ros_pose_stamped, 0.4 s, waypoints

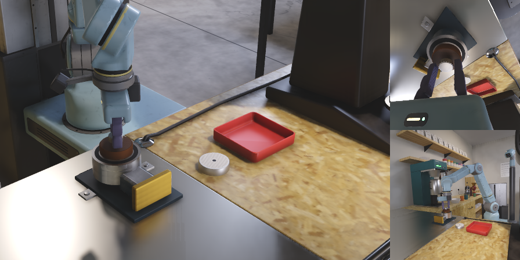R 465 -250 1020, 0 0 -100, -83 57 0, 34. Camera 1244 -851 1597, -60 62 -51, 70 71 3
pose: {position: {x: 0.4645, y: -0.2503, z: 1.0198}, orientation: {x: 0.466, y: -0.885, z: -0.001, w: 0.002}}
gripper: {position: 0.0343}

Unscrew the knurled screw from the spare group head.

pose: {position: {x: 0.4758, y: -0.2437, z: 1.0199}, orientation: {x: 0.070, y: -0.998, z: 0.001, w: 0.001}}
